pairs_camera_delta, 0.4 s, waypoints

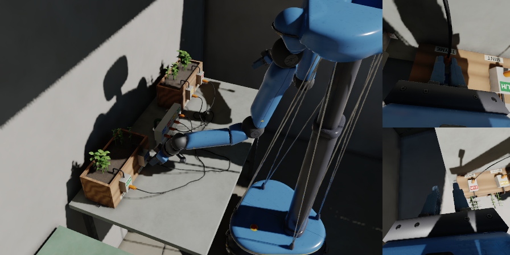R 388 -379 2212, -66 35 67, -38 61 -69, 30. L -181 158 1732, -59 43 69, -38 61 -70, 14. Base. Camera 1350, 1 -75 -66

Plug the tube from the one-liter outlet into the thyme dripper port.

R: position x=+0 y=+0 z=+0 | L: position x=-12 y=-5 z=+2 rotation rx=+0.2 ry=-0.5 rz=+0.5 grip=-14 | base forward=-1 left=+0 turn_left=+0.0
